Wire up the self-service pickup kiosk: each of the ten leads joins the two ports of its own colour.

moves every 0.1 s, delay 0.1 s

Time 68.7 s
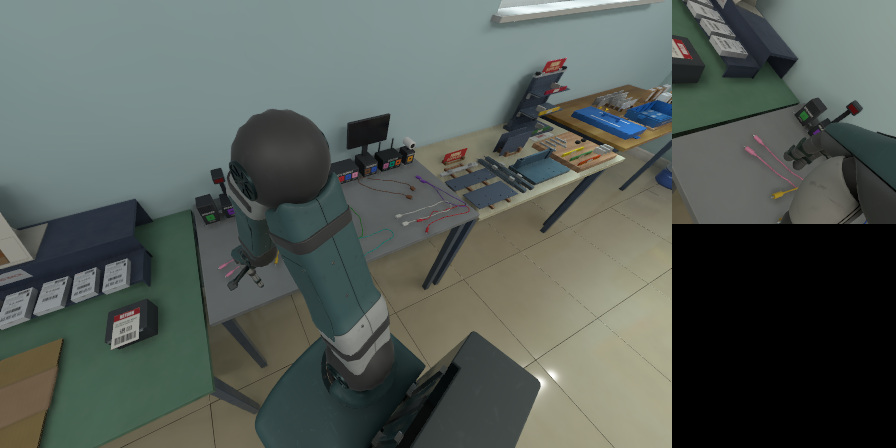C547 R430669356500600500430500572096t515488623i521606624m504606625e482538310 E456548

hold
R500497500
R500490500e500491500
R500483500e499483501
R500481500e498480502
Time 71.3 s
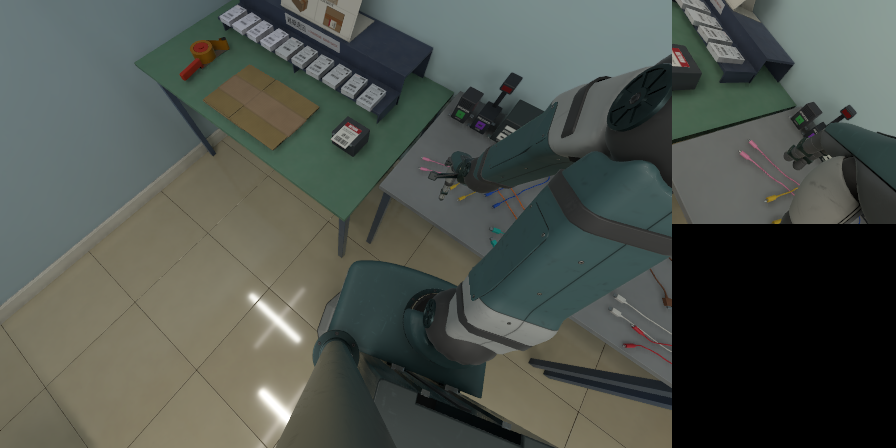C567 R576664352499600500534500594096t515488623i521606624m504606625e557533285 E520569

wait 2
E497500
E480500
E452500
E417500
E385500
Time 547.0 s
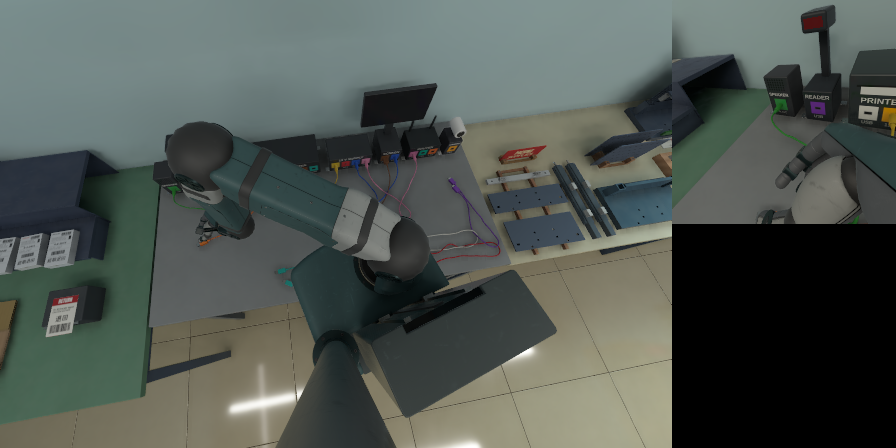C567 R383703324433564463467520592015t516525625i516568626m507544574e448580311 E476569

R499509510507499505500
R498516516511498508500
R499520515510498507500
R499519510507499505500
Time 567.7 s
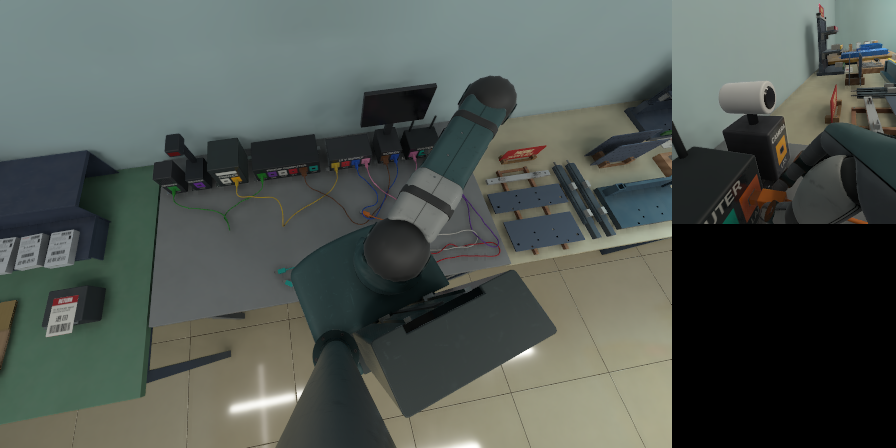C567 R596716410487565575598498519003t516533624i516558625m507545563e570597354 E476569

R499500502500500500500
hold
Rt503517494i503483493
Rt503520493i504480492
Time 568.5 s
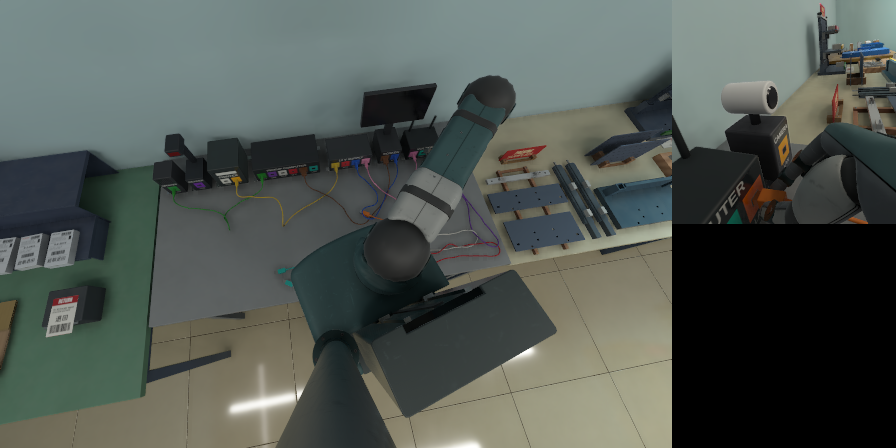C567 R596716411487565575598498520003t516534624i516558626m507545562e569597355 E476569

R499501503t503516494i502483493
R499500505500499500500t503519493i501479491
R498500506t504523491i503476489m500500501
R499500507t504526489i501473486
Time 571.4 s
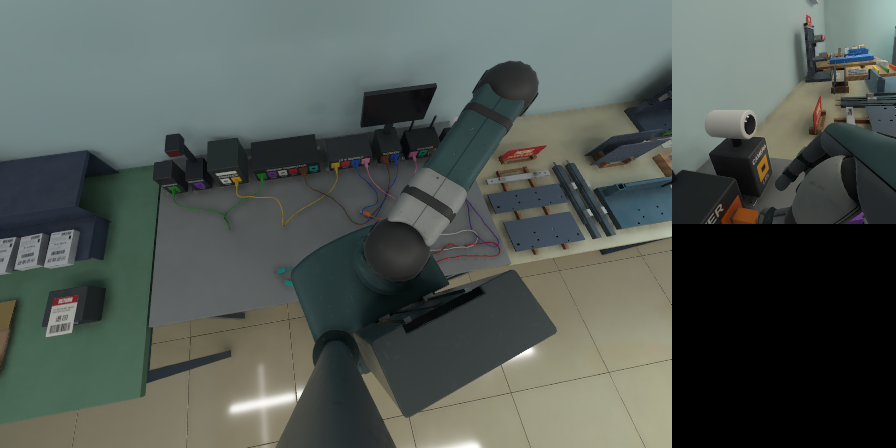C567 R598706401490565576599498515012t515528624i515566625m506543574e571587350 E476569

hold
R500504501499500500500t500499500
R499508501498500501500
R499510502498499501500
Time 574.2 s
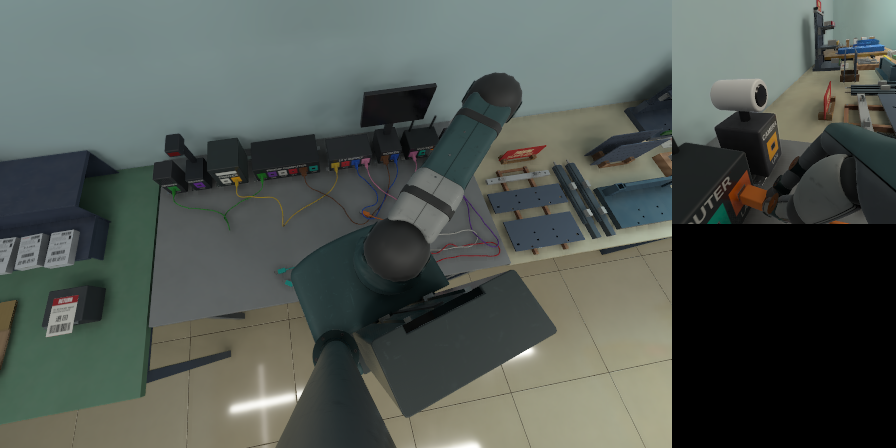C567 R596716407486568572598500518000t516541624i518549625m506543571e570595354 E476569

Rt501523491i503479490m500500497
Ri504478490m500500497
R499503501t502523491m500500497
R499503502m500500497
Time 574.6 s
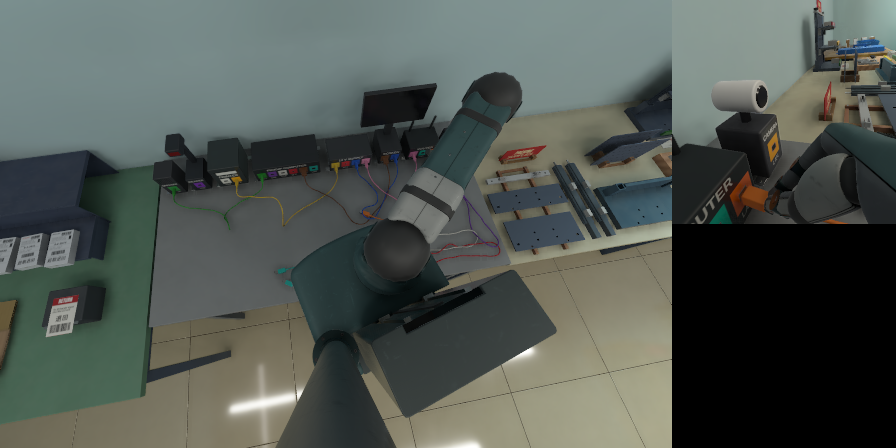C567 R596716407486568572598500518000t515542625i517550625m506544567e570595354 E476569

R499503503m500500497
R499503504t501518494i503483493m500501498
R499503506499499500500t501513496i502488496
R499503508t501509497i502491497m500500502
R499503509500499500500t501510497m500500503
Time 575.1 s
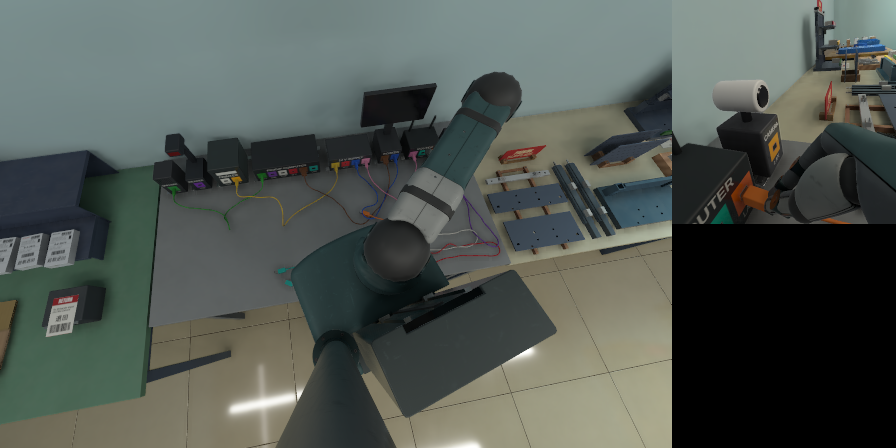C567 R596715407486568572598501519000t515541625i517551625m506544564e570595354 E476569

R498503511t501510497i502490496m500500504
R498503512t501510497m500500503
R498504513500498500500i501489496
R497504513t502511497i502488496
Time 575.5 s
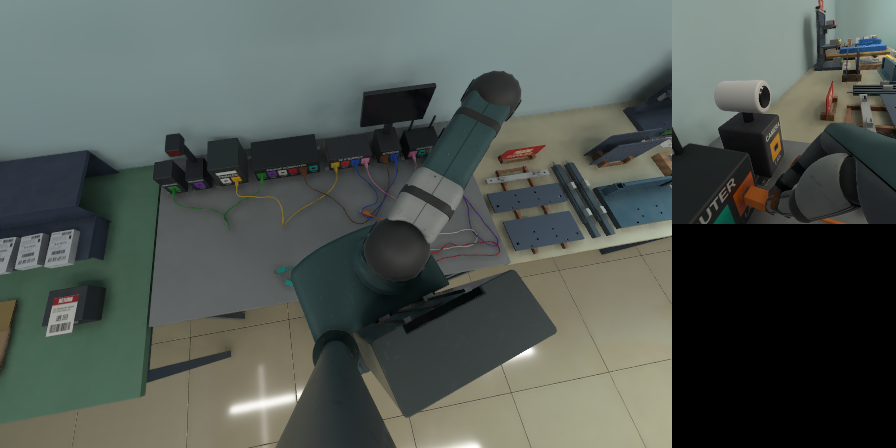C567 R596715408485568572598501519000t514542625i517552626m506544568e569594355 E476569

R497505512t502512496i502486495
R500505512t503513496m500500499
R502505512t503514495i503484494
R500505512t503514496i503486495m500500498
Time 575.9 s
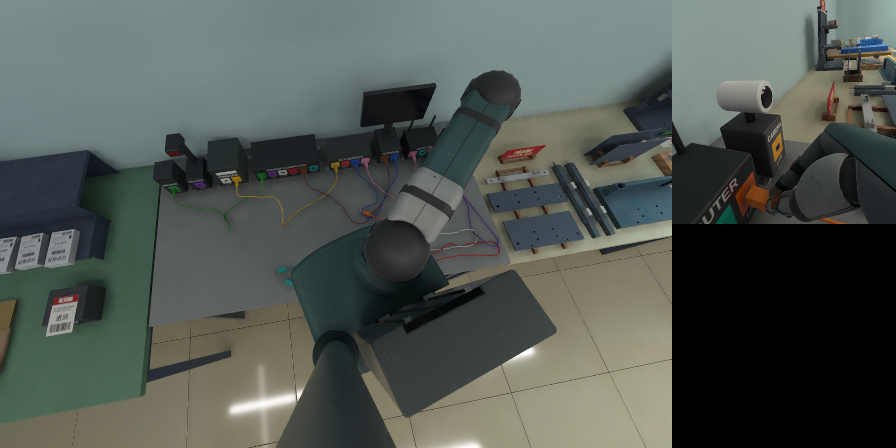C567 R596715409485568572598501520000t514542625i516551626m506544569e569594355 E476569

R498505512501499500500t502510497i502490497m500500499
Rm500500501
Rt505510497i500488496
Rt506511497i501487495m500500501
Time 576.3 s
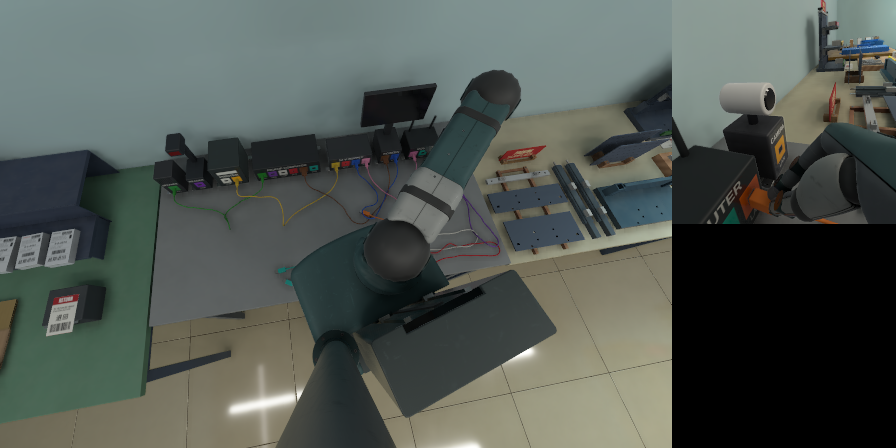C567 R596714410485568572598500520000t510543625i518552626m507544567e569594355 E476569

Rt507512496i502486494
Rt507513496i502484494m500500499
Rt507514495i502483493
Rt506515495i501481492m500500498
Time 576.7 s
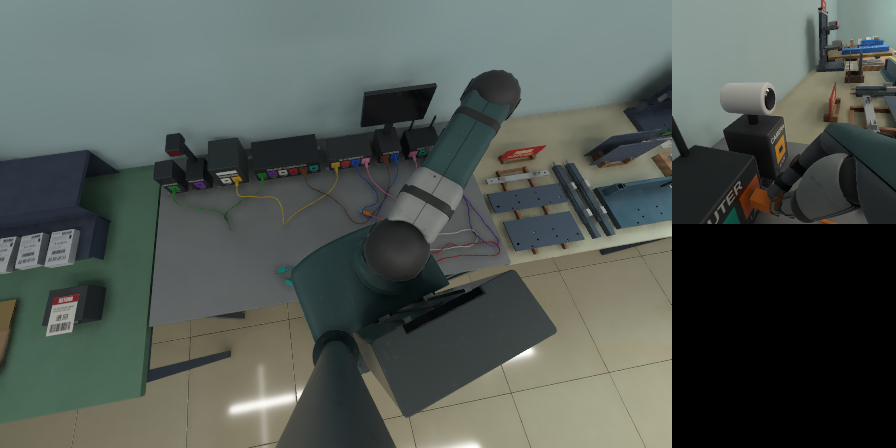C567 R596714410485568572598500520000t510544624i519553626m506544568e569594355 E476569

hold
R499509508t509517494i504480491m500500498
Rt509519494i504479491
R499509509t509520493i504478490
R499509509t509521493i505477490m500501499
R499509510t509521492i505476489m500501498
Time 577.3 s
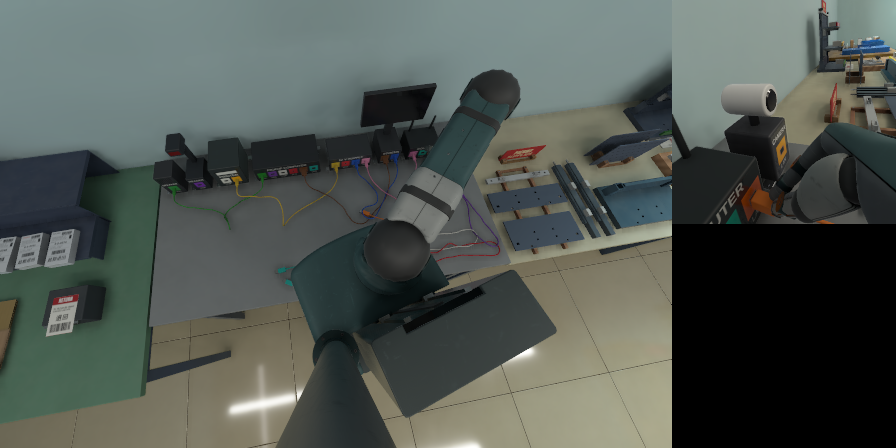C567 R596714411485568572598500520000t508544624i516553626m507544565e569594355 E476569

Rt509522491i505475488
R499509511500499500500
R498509511
R497509510
R499509511
R501509511
hold
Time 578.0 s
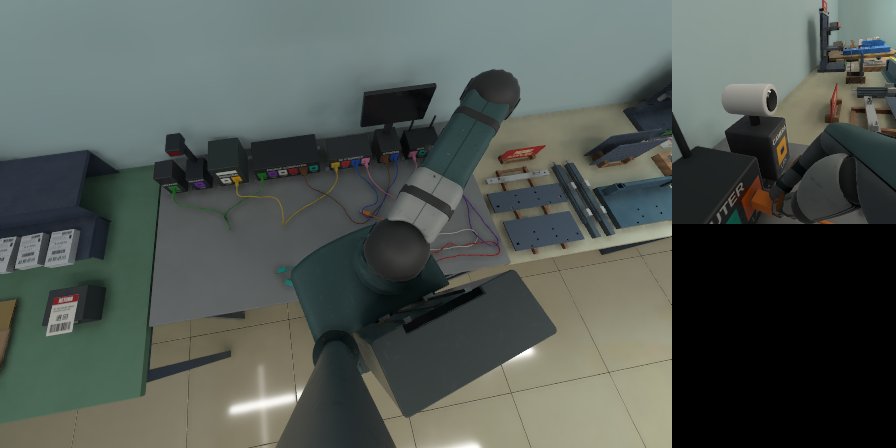C567 R596714411485568572598500520000t508543624i516553626m507545564e569594356 E476569

R499509511
hold
hold
R499509505500500500500
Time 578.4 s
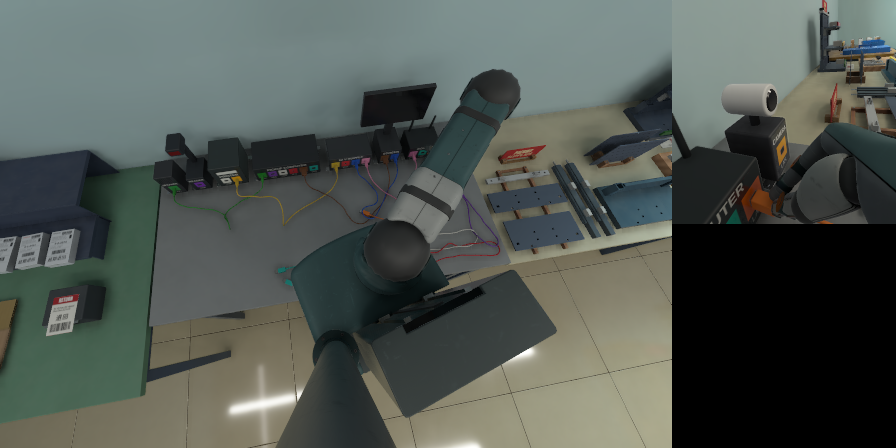C567 R596714411485568572598500520000t508543624i516553626m507545564e569594356 E476569

R500509499500501500500t509522492m500500499
R500509499t508514495i503483493m500499502
Rt507498499i500500498m500499507
Rt506486501i498512500
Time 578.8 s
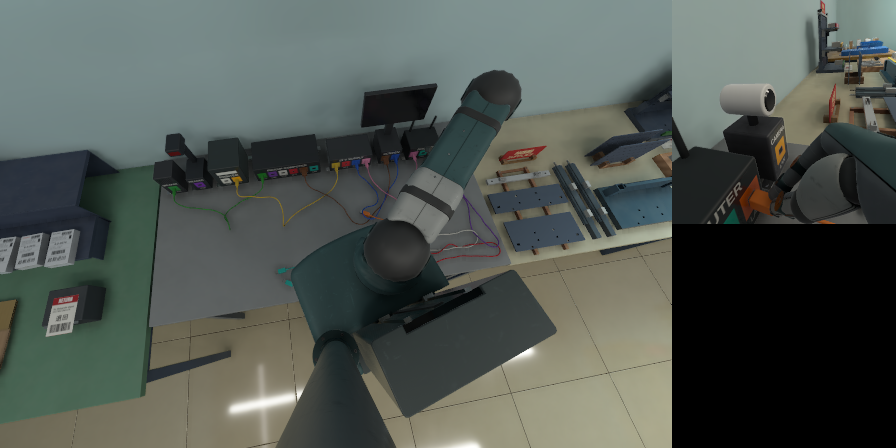C567 R596714409486567572598500519000t509543624i517552626m507544565e570594354 E476569

R500508501t506484500i498517500m500500506
R499507501t506484500i497516500m500500505
Rt507487500i497515501m500499503
Rt501497500i499502500m500500502
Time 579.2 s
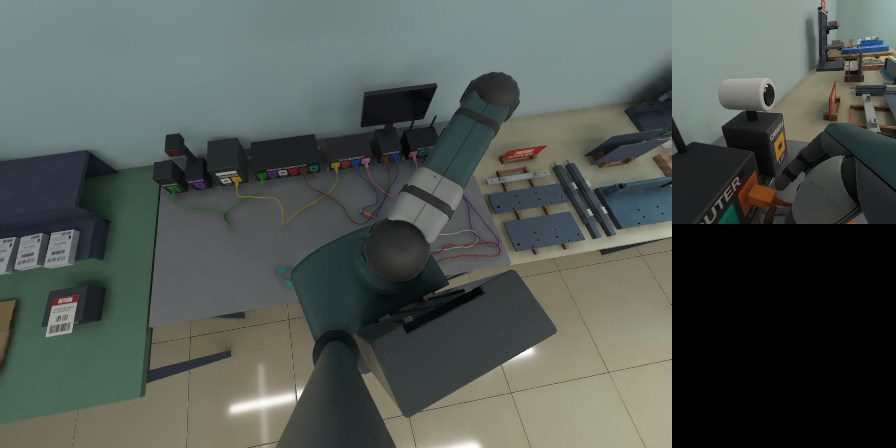C567 R596716409485568572598500520013t516527624i515567625m507544573e569595354 E476569

Rt499502501i500498501
Ri500496501
R500500500t499503500
R500498497
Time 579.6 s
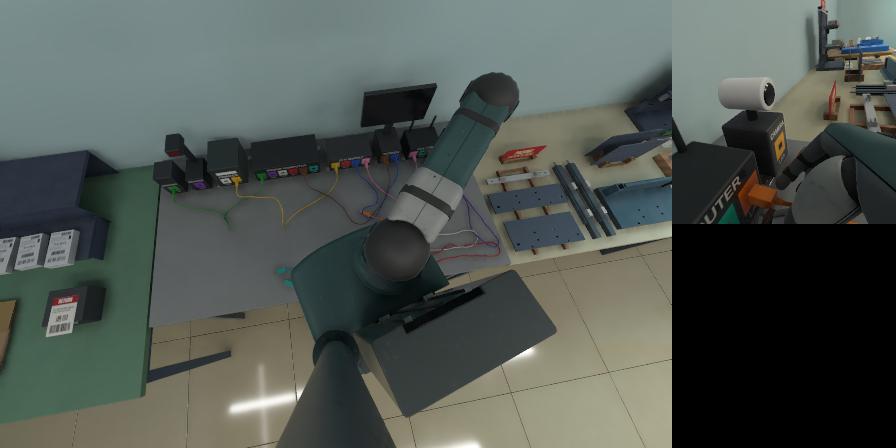C567 R596716409485568572598500520013t515527625i515567626m507544574e569595354 E476569

R501495494500501500500
R502493492
R502492492500501500500
R502490488500502500500
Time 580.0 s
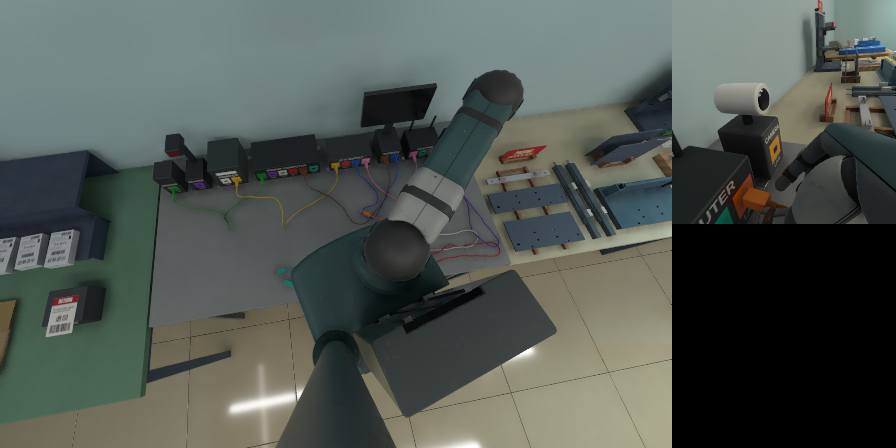C567 R596714406486568572598500518011t515528624i515566626m507544574e570594353 E476569

R502487485500502500500
R503485484500502500500
R502487486500502500500
R502489488500502500500
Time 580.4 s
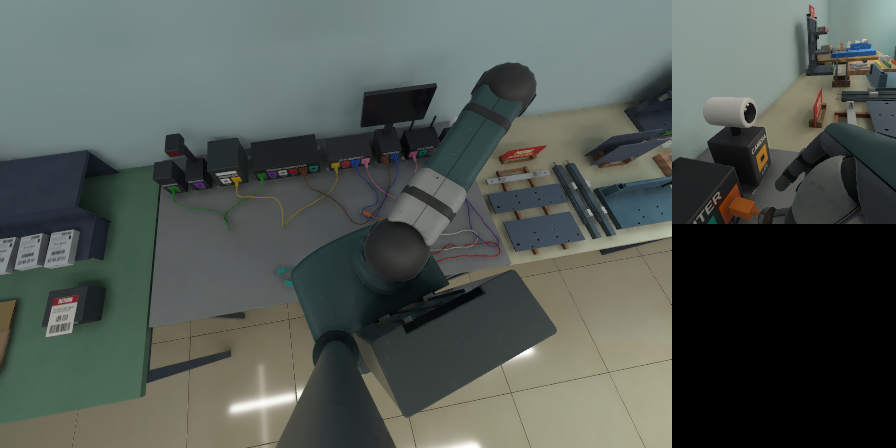C567 R597709401488568572599500516011t515528624i515566626m507544574e571588351 E476569

R502491490500502500500
R501494493
hold
R500500500
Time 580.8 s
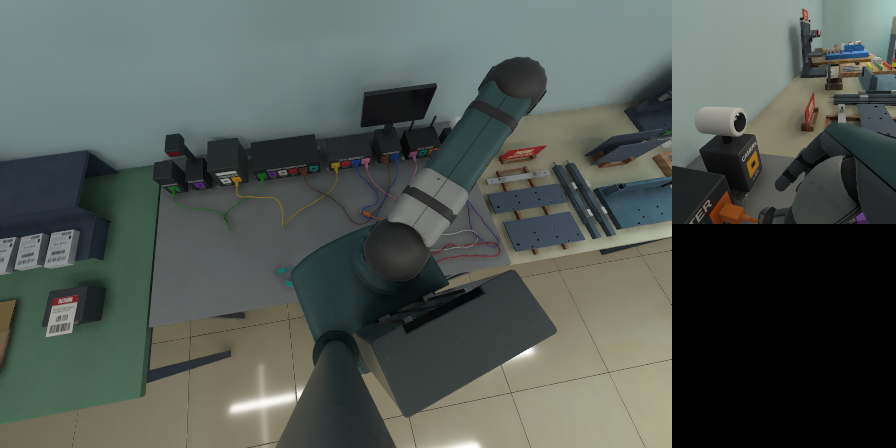C567 R598705397490568573599500513011t515528624i515566626m507544574e572584349 E476569

hold
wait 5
R500504503t500499500i500500499
R499508506500499500500
R498511509
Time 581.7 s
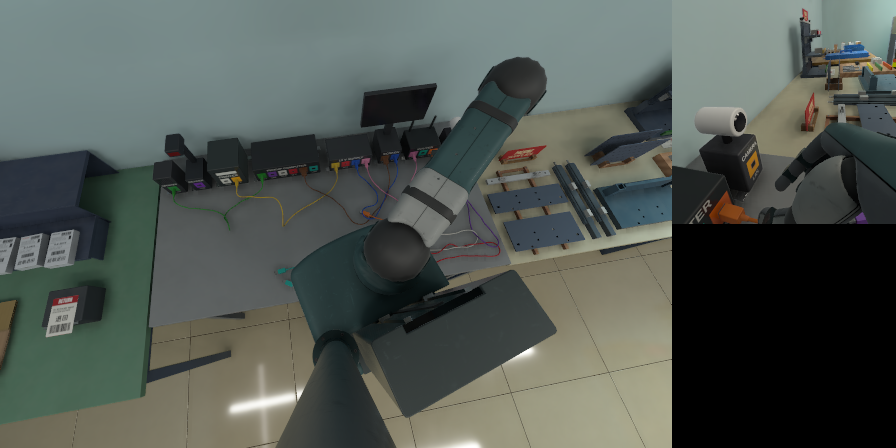C567 R598706397490568573599500514011t515528624i515565626m507544574e572585349 E476569

R498512511500498500500i500501500
R497514512500498500500
R497514513500498500500
R498512512500498500500
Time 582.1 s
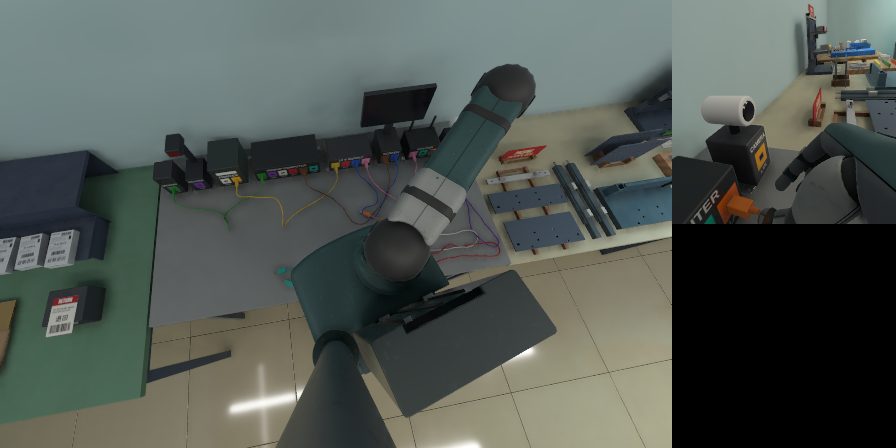C567 R597711402488568572599500516012t515528624i515566625m507544574e571590351 E476569

R498510509
R499507507500499500500
R499506506500499500500
R499503504
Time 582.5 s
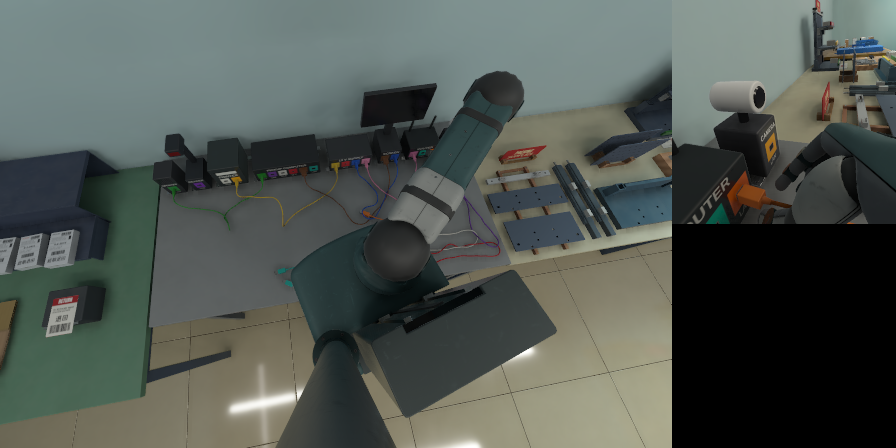C567 R596715406486568572598500518012t515528624i515566625m507544574e570594353 E476569

hold
hold
Rt500504500i500496500
hold
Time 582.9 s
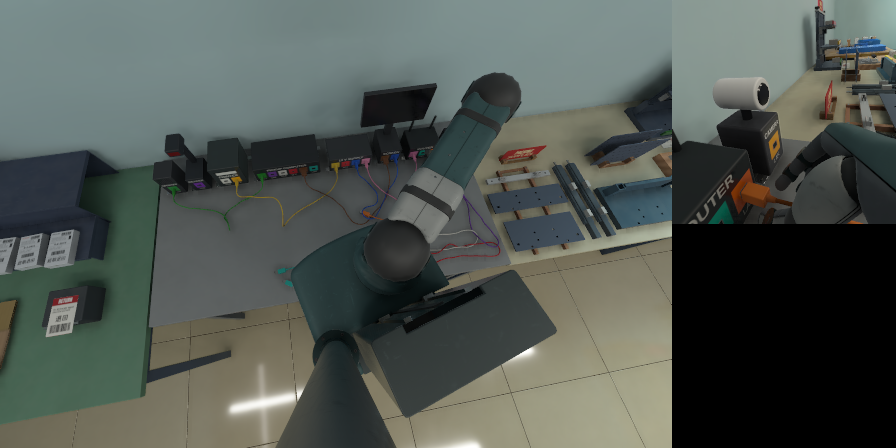C567 R596716407486568572598500519012t515528624i515566625m507544574e570595354 E476569

Rt500504500i500496500
Rt500504500i501496500
Rt500504500i501496500
Rt500504500i501496500
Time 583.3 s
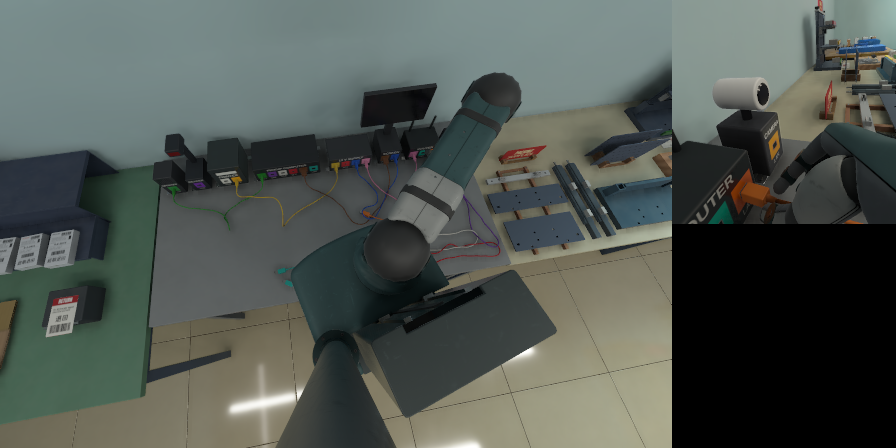C567 R596716407486568572598500519004t515533624i516560625m507544574e570595354 E476569

Rt500504500i500496500
Rt500504500i500496500
Rt500504500i500496500
Rt500504500i501495500
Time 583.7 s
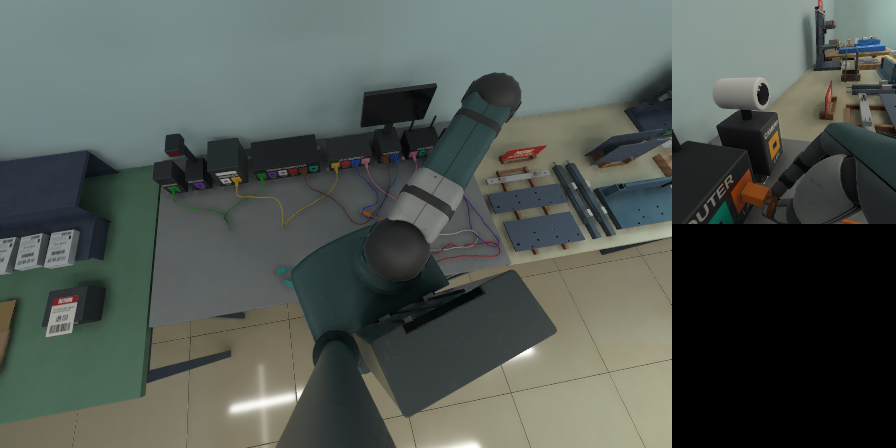C567 R596716407486568572598500519000t516537624i516556625m507544574e570595354 E476569

Rt500504499i501495499
Rt501513496i502487495m500500497
Rt502521492i504479491
Rt502522491i504478490m500500497
Rt501519493i503482493m500500497
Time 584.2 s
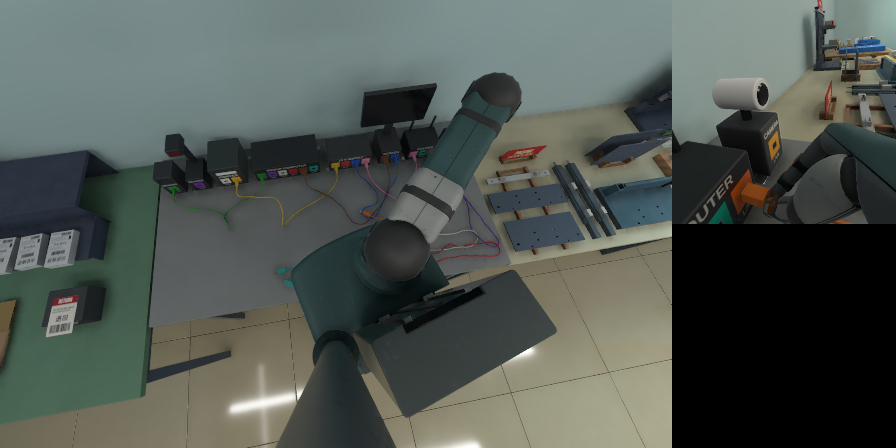C567 R596716407486568572598500519000t515539625i516553626m507544572e570595354 E476569

Rt501512496i502489496m500500497
R500501501t500508497i499493497m500500497
Rt500508497i498490496m500500497
Rt500506498i500493498
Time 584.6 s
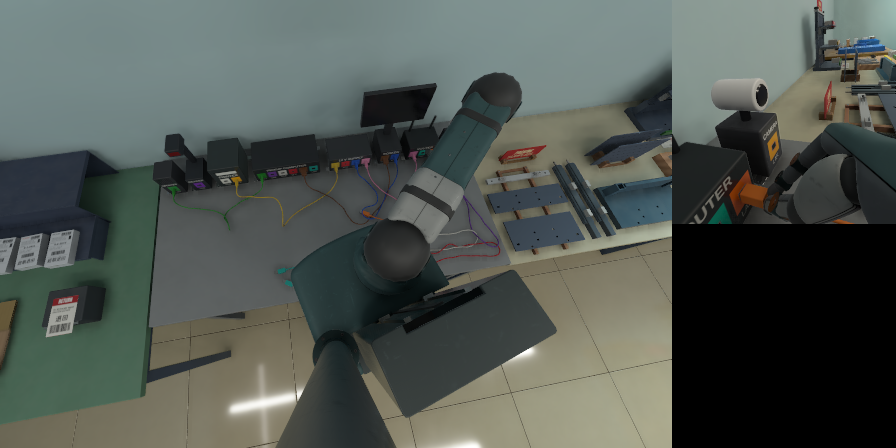C567 R596716407486568572598500518000t515541624i518553626m507544568e570595354 E476569

Ri501493498
Rm500500501
R499502501t501507498m500500502
R499502502
R499502503m500500502
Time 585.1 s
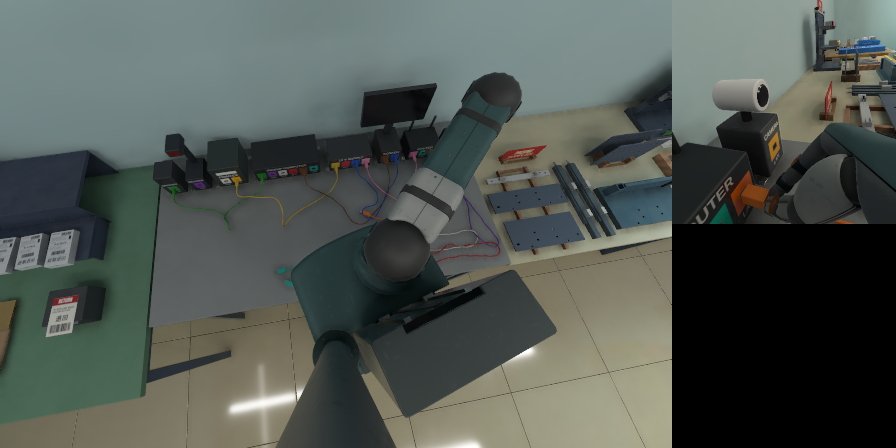C567 R596716407486568572598500519000t515540624i517553626m507544568e570595354 E476569

R499502504500499500500
R498502506
R498502508
R498502509500499500500
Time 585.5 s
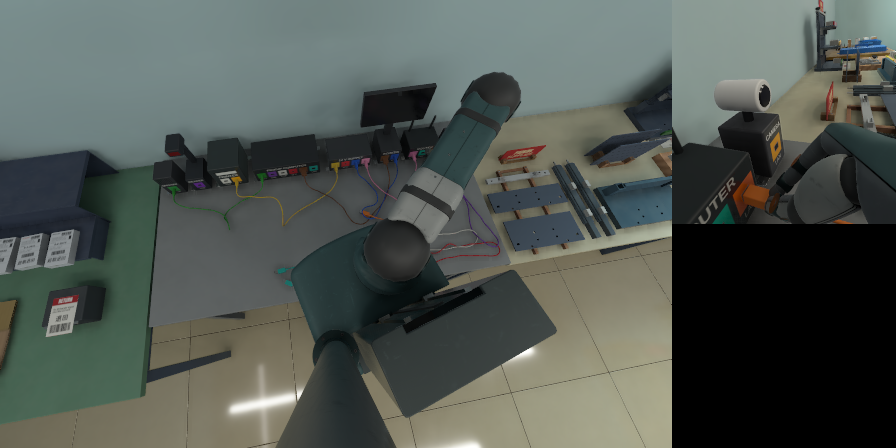C567 R596716408486568572598500519000t515541624i517553626m507544569e570595354 E476569

R499503510
R499503511500499500500
R498503512
R496503511
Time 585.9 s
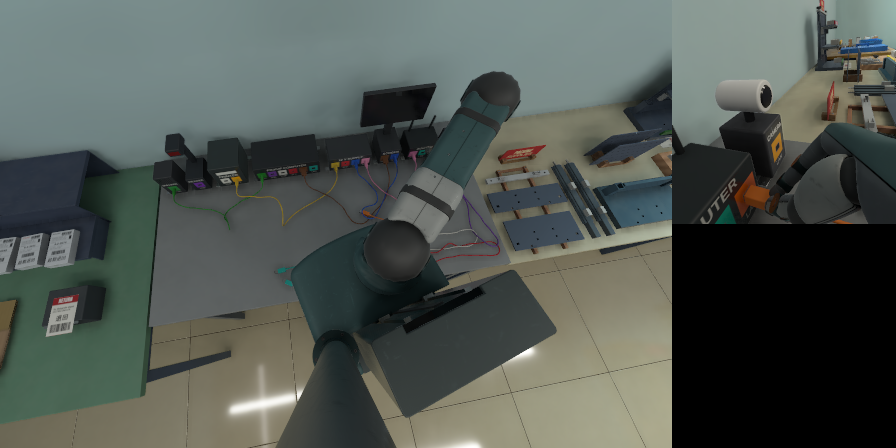C567 R596715409485568572598501519000t515541624i516553626m507544569e569595355 E476569

R497503511
R501504511
hold
R499504511
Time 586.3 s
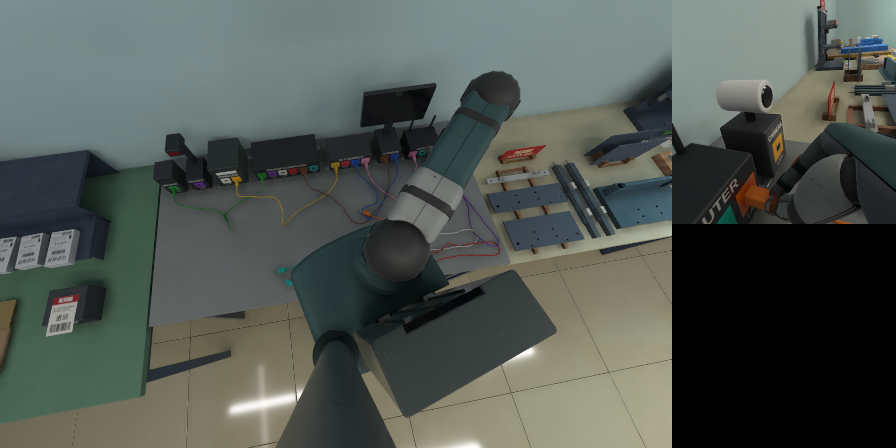C567 R596715409485568572598501520000t515541624i516553626m507544569e569595355 E476569

R498504511
hold
hold
R499504504
R500504498500501500500
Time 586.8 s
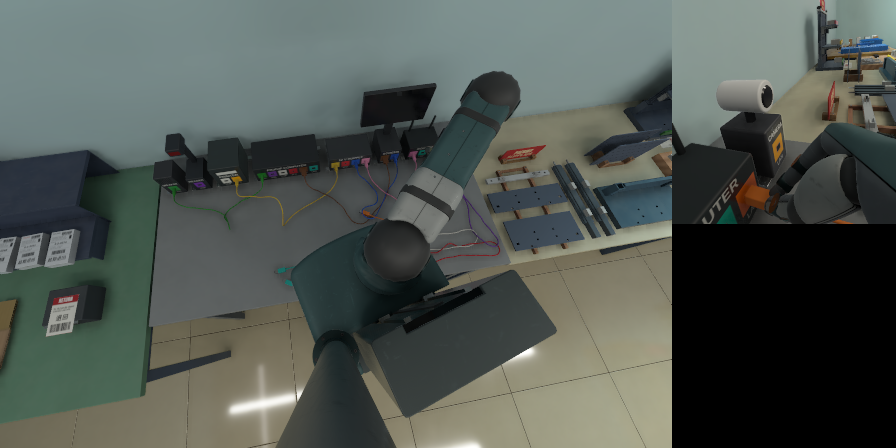C567 R596715409485568572598501519000t515541624i516553626m507544569e569595355 E476569

R500504498t500502499i500498499m500500501
Rt499494500i499506500m500500503
Rt499488500i498514500m500500505
R500503500t499488501
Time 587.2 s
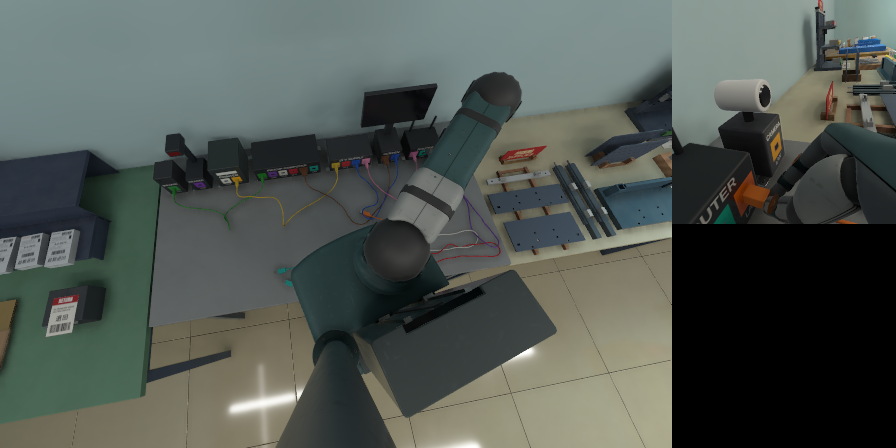C567 R596716407486568572598501519000t516539624i516554626m507544571e570595354 E476569

Rt500492500
R499500500t500497500i500502500
hold
hold
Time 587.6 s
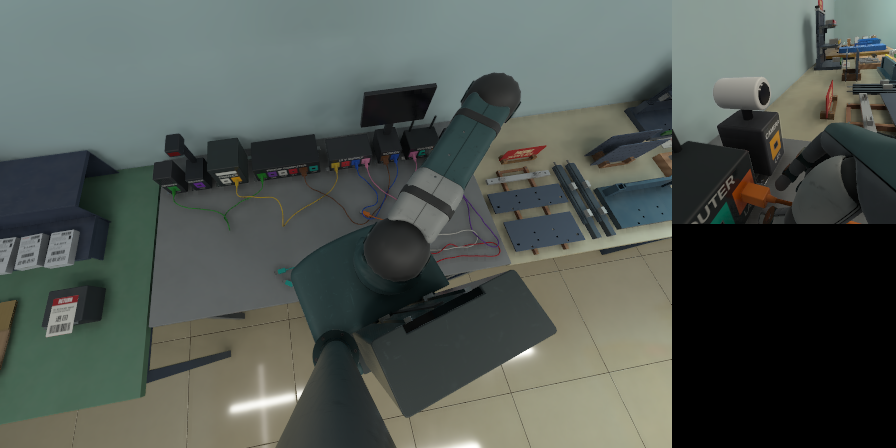C567 R596716407486568572598501519012t515528624i515566626m507544574e570595354 E476569

hold
R500499499
R501497497
R501495495
R502493493500501500500
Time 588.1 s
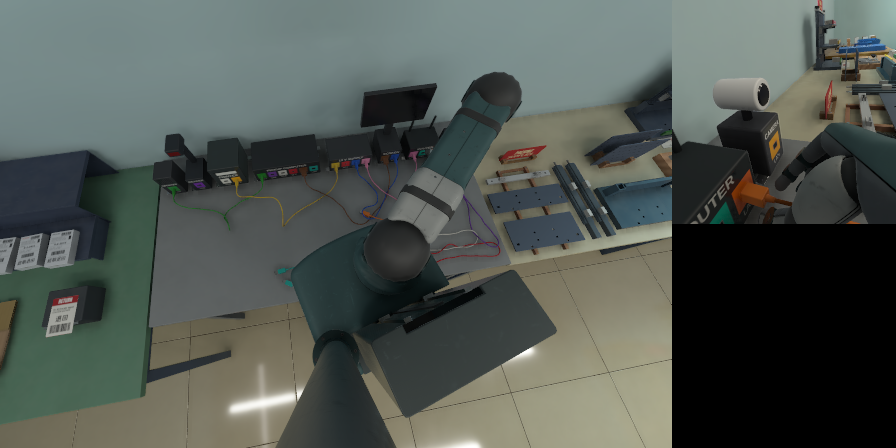C567 R596716407486568572598501518012t515528624i515565626m507544574e570595353 E476569

R502492491
R502489488500502500500
R502486485501502500500
R503486484501503500500
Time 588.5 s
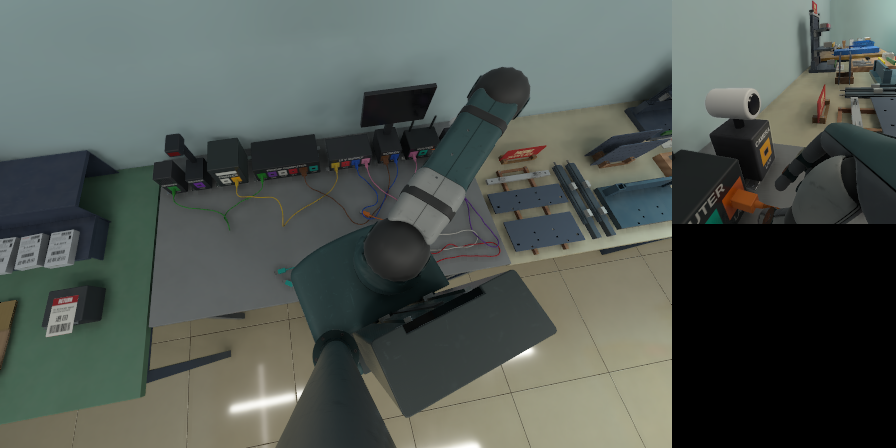C567 R597712402488568572599501516012t515528624i515565626m507544574e571591352 E476569

R502488485500502500500
R502489488500502500500
R502490490
R501494494500501500500
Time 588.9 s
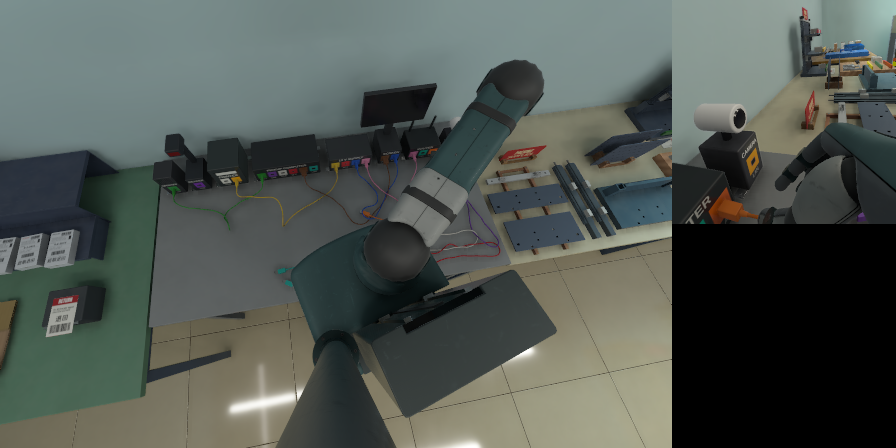C567 R598707397490568573599500513012t515528624i515565626m507544574e572586349 E476569

hold
hold
hold
R498497501494495497500t500497500i500503500
R495493501488491494500
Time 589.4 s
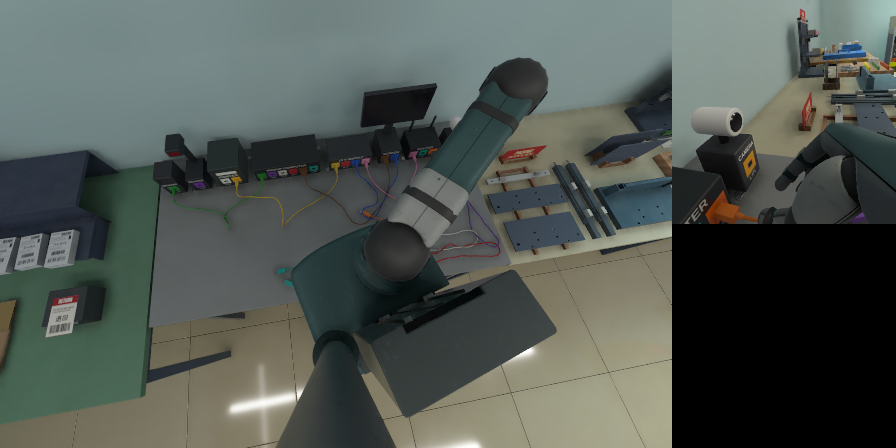C567 R598706396490568573599500513012t515528624i515565626m507544574e572584348 E476569

R493491502485488493500
R492492502484487494500
R492492503483485493500
R491492504482484493500
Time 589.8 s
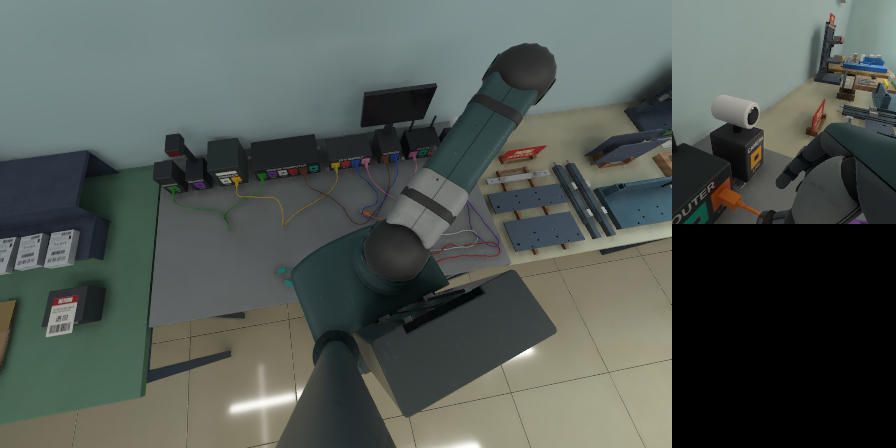C567 R596703396487581557596496528016t515525624i515568626m507544574e569576347 E476569

R490493504482482493500
R490493504482481493500
R490495504483481493500
R490496504484481494500
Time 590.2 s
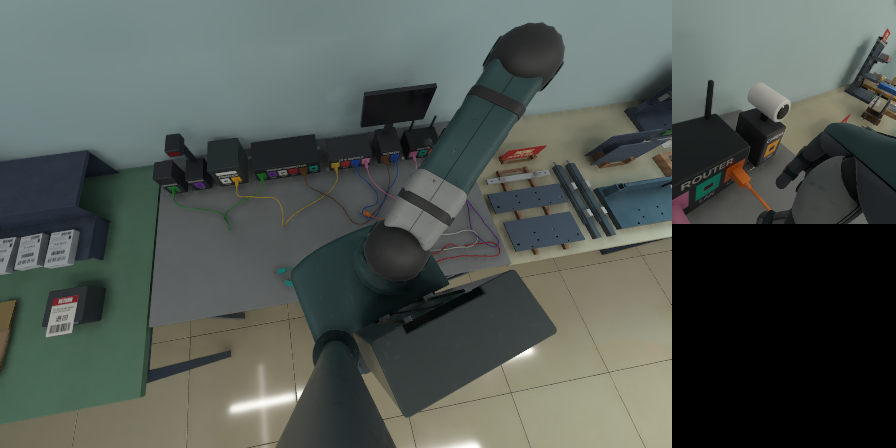C567 R592701396485594531586496552016t515525624i515568626m507544574e565568345 E476569

R491497503486482495500
R493497503488485496500
R495498502493491498500
R497499501497495499500
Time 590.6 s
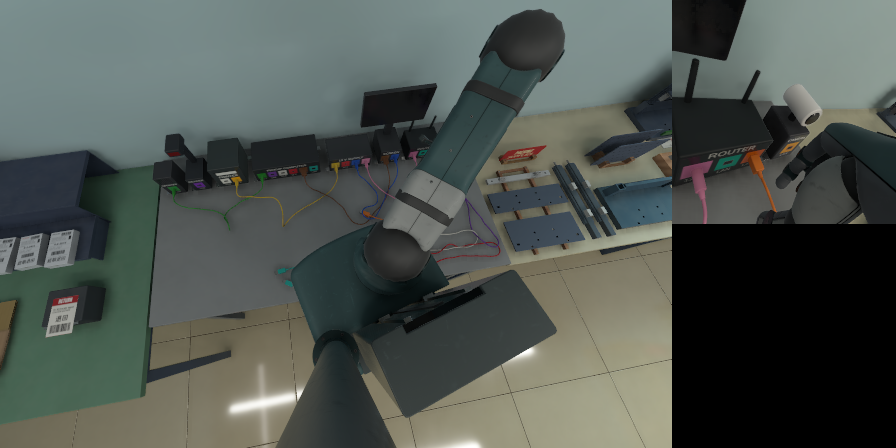C567 R589700396488599508570503571016t515525624i515568626m507544574e561565344 E476569

R496500501494492498500
R493499502490485496500
R490498503487480496500
R489498503486478496500
